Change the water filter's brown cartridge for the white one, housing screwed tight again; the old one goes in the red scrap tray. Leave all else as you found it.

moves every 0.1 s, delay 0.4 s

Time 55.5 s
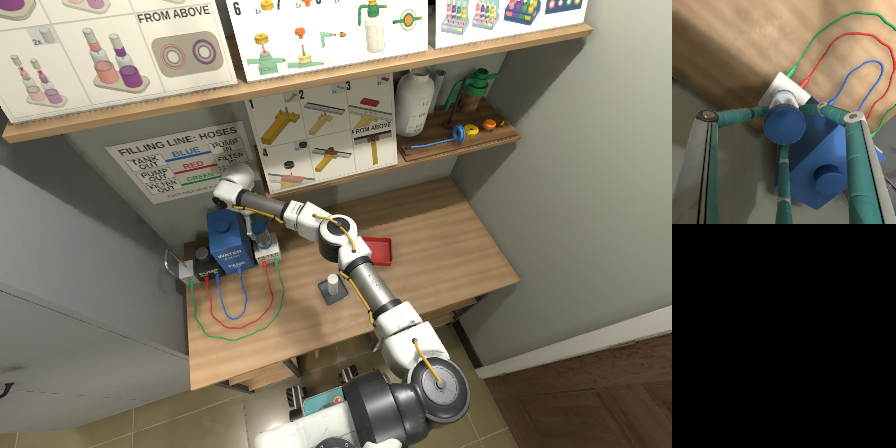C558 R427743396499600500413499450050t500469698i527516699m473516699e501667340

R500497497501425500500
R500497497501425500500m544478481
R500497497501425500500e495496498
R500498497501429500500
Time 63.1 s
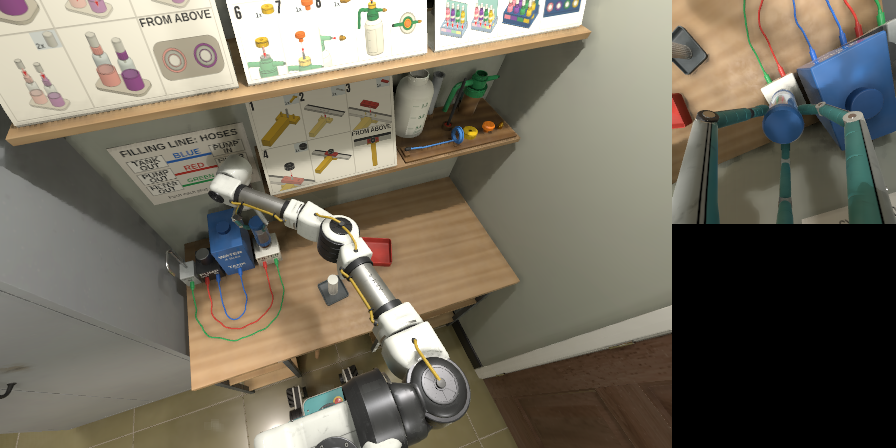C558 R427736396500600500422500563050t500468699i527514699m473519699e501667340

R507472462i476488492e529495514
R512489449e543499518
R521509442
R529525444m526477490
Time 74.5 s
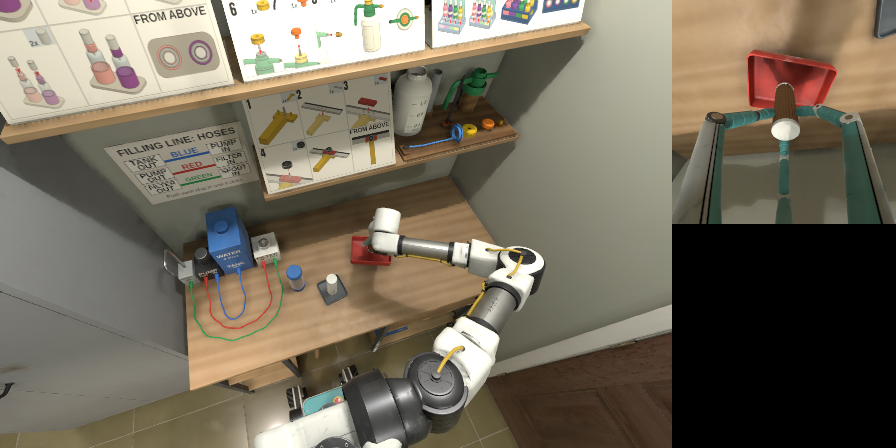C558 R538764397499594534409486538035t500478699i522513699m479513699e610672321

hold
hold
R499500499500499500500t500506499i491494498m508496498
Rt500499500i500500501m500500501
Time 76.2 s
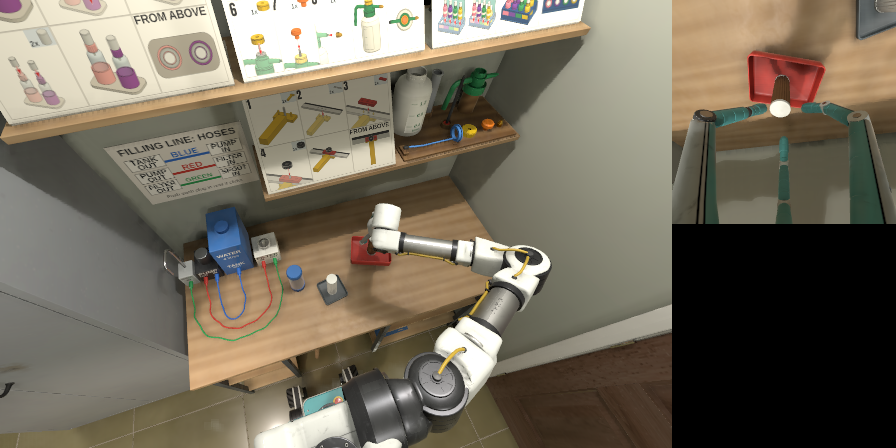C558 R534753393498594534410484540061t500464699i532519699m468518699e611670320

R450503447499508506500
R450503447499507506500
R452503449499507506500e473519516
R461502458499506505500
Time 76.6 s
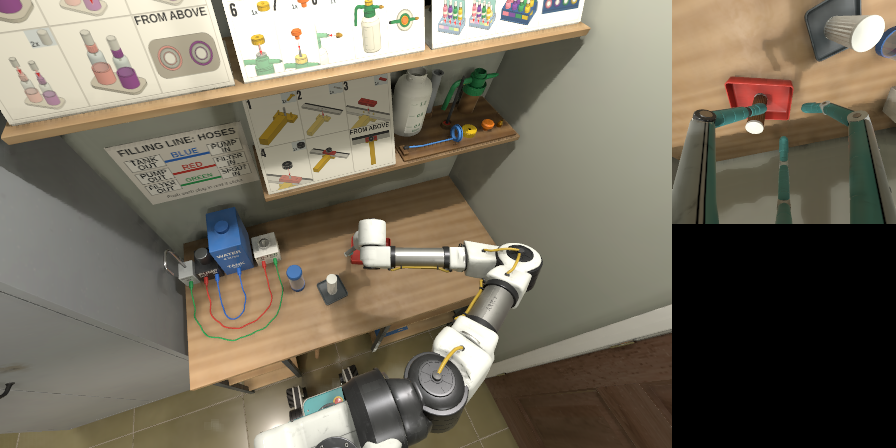C558 R520753378495594534414479546061t500463699i532519699m468518699e608672323

R471501468
R481500480499503502500
R489500487
R494500493
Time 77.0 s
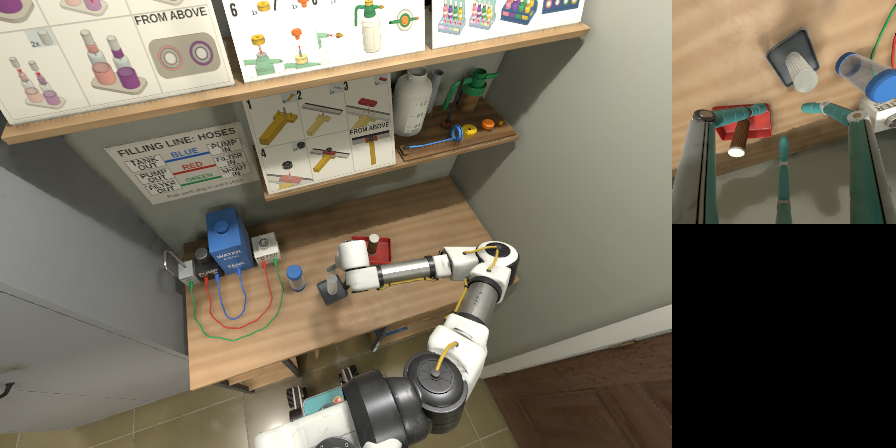C558 R504754362492594533420474553061t500463699i532519699m468518699e599679329

R497499496
hold
hold
hold
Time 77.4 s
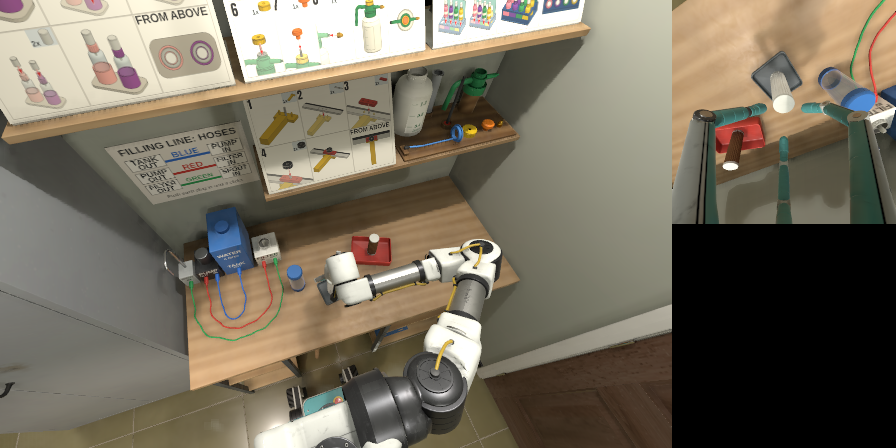C558 R496754354491594533423472557061t500463699i532519699m468518699e594683332

R499507500
R499514501
R499517500
R499515500
R499511499
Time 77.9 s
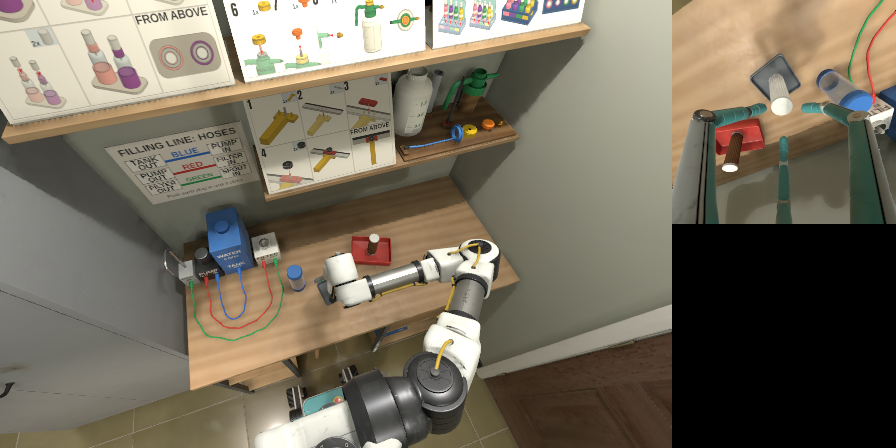C558 R496754353490594533423472557061t500463699i532519699m468518699e593683332

R499508499
R499505498
hold
hold
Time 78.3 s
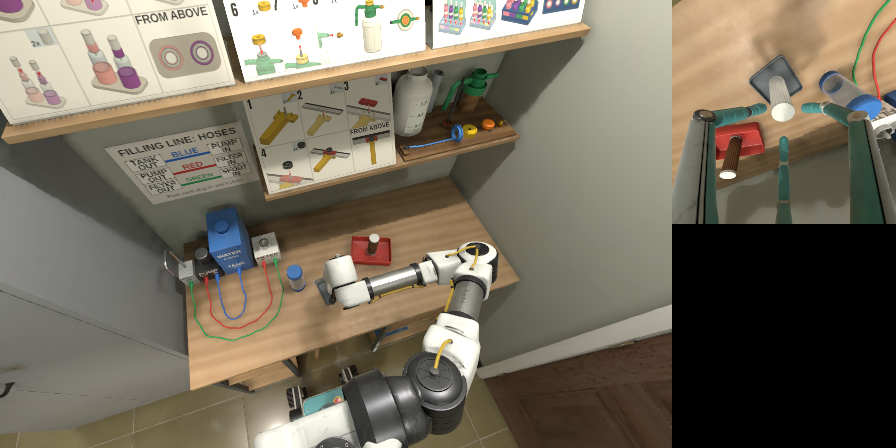C558 R496760354491594533423472557061t500463699i532519699m468518699e593685332

hold
R499509498t500502500i498499500m502499500
R499518497t500504500i496497500m504498500
R499523497t500504500
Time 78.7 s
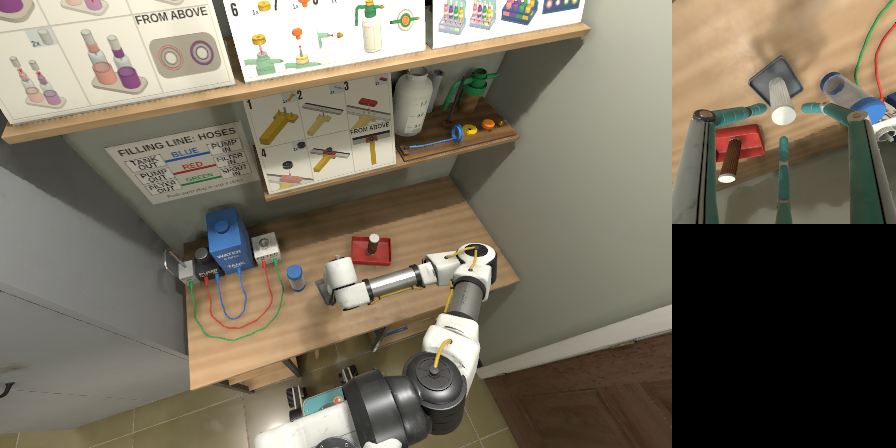C558 R496762354490594533423472557061t500463699i532519699m468518699e593686331

R499520497t500504500i496497500m504498500
R499513497t500504500i495498500m504498500
Rt500504500i495498500m504498500
Rt500504500i495498500m504498500
Rt500504500i496497500m504498500
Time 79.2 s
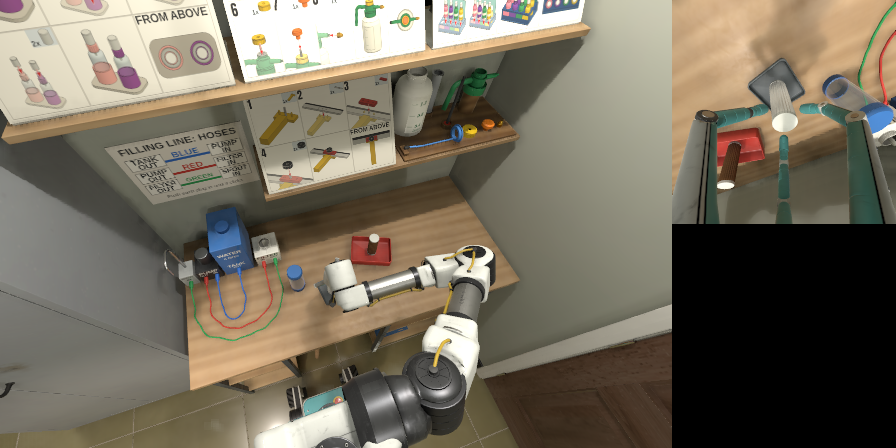C558 R496766353491594533423472557054t500467699i529516700m471517699e593689331

R499499499t500504500i496497500m504498500
Rt500504500i496497500m504498500
Rt500504500i499500500m499500500
Rt500503499i494497498m505497498
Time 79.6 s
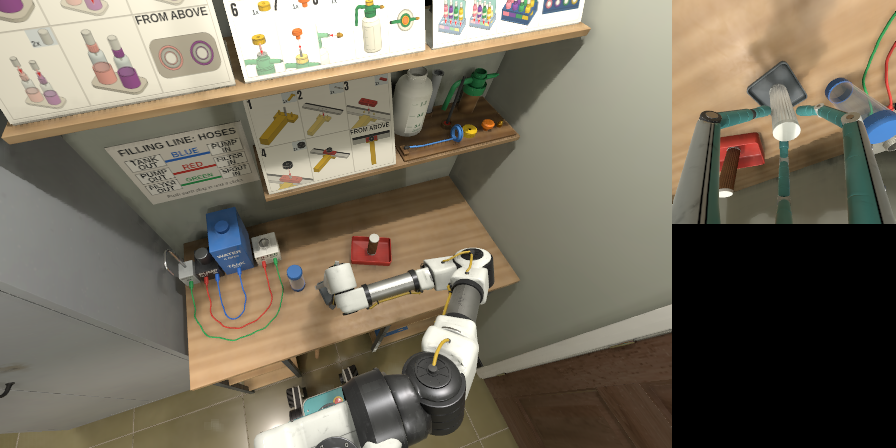C558 R495770353490594533423472557043t500472699i523514699m475514699e592690330

Rt500509497i486492495m514492495
R499496499t500514495i479487492m522487492
R499485499t500515495i479488492m522488493e505490502
R499470499e506483504
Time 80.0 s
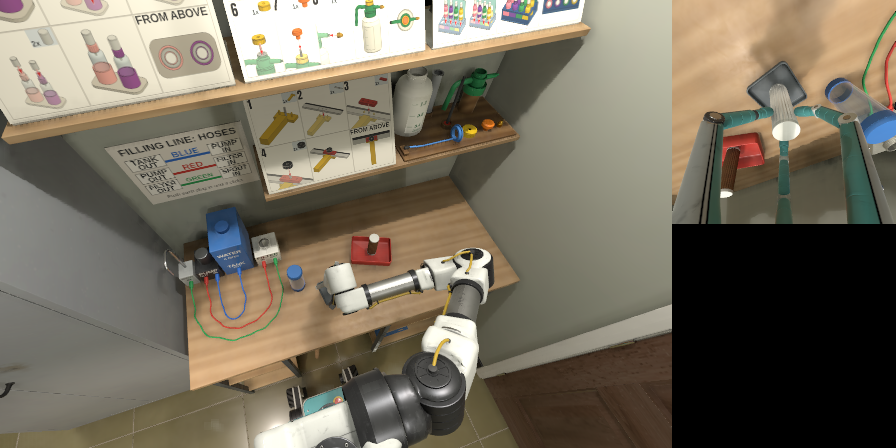C558 R495770353490594533423472557038t500475699i521512700m477513700e592690330

R499452499e506476506
R498438499t500514496i478489492e505471508
R491431501500500500500e497468513
R482432504e486469518
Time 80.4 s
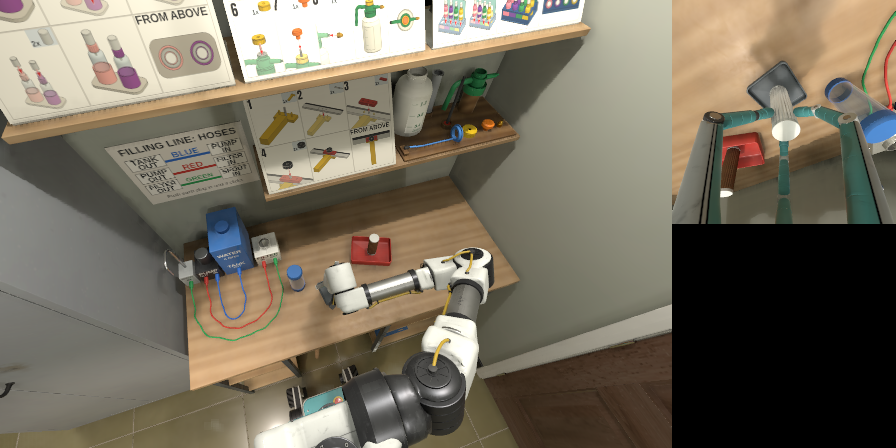C558 R495769353490594533423472557035t500477698i520511699m479512698e592690330

R466442510e469476524
R451454515499500499500e454480529
R440467518
R434475520
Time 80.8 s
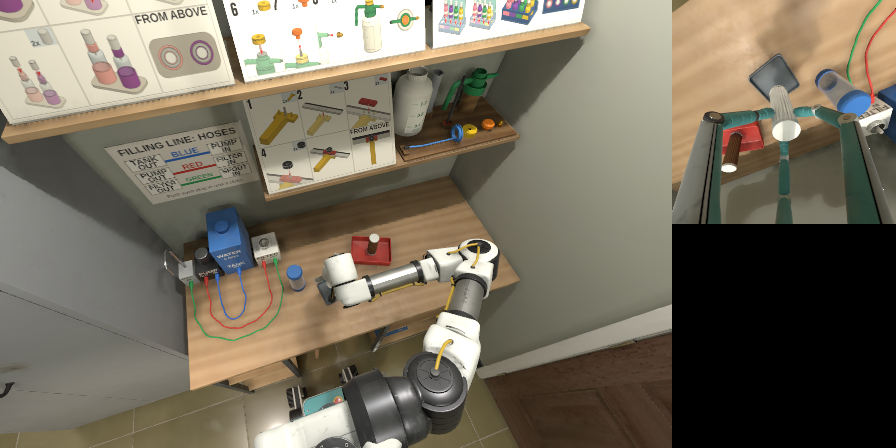C558 R495751353490594533423472557034t500477698i520511699m479513699e592682333

R432479520499500500500
R431481520
R431481521
R431482521500500500500
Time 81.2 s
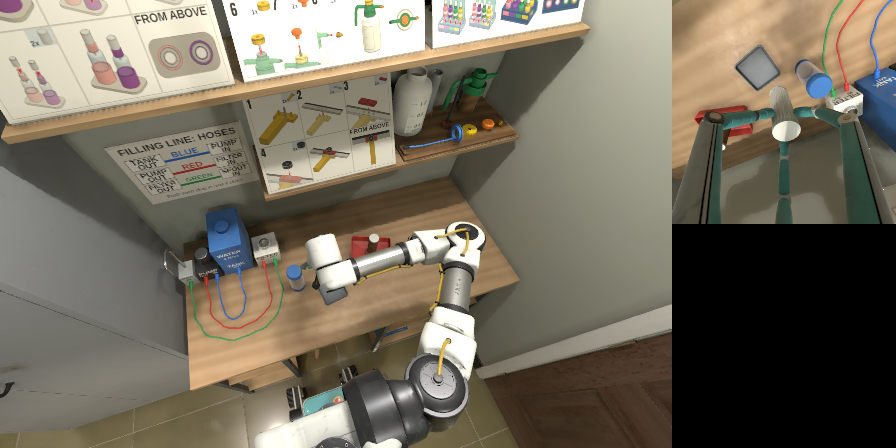C558 R482736358490594532423473557034t500477698i520511699m479513699e579675342

R432482522e436487506
R433482524500500500500e437483503
R436483531
R442486538499500501500
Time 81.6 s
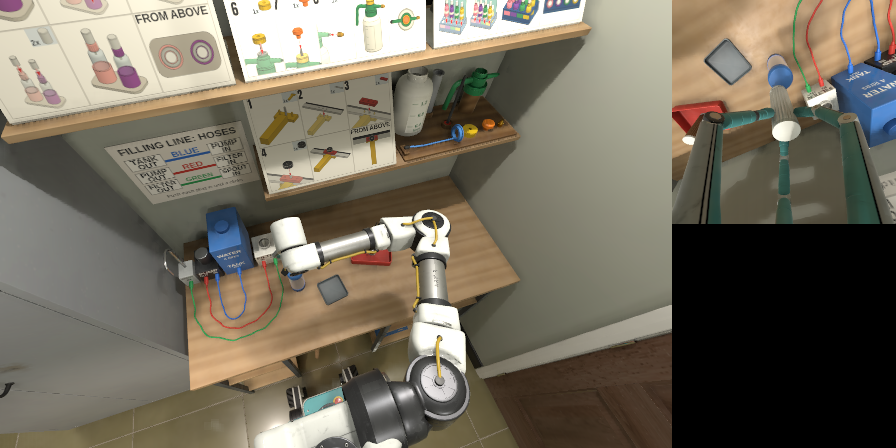C558 R461729365491595531423474558034t500477698i520511699m479513699e557672349

R455491548
R468498553
R482512549500500500500
R490524539
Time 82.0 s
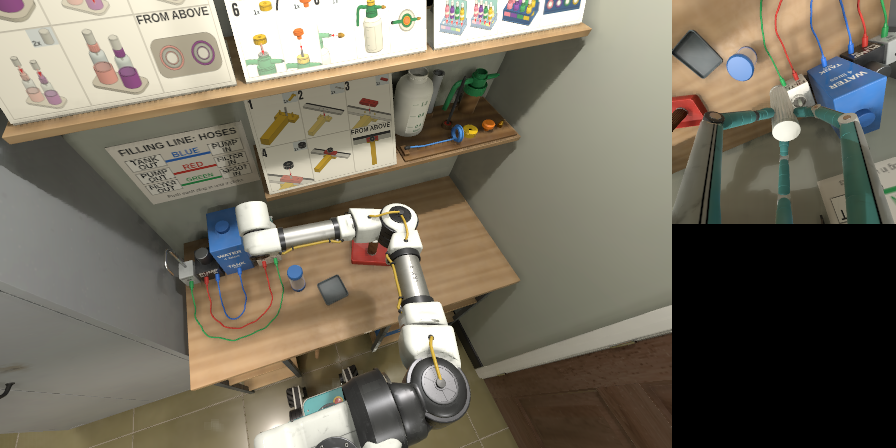C558 R442725372492595530423475558034t500477698i520511699m479513699e536667350

R495534524
R498537513
R499534505e501516497
R500528501
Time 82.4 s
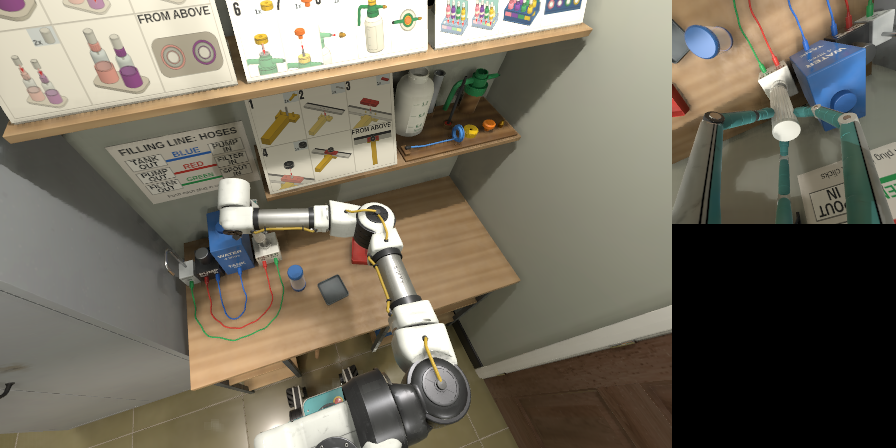C558 R428724389492596528423476559034t500477698i520511699m479513699e523665348

R500519499
R500513498
hold
R500502499
